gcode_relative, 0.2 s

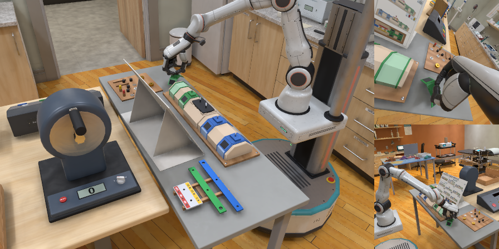R 539 -383 52, 0 1 -100, 98 -20 0, 0, tips 24 54 154, 26 75 157, 10 63 90, -14 58 81, -31 59 73. Base. Camera 1107 1013 825, -34 -73 -59, -91 41 2

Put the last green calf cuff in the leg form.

G91 G1 X0.3 Y0.1 Z0.1
M100 (middle) 0.1 1.9 -1.4
M100 (ring) -0.7 1.5 -1.3
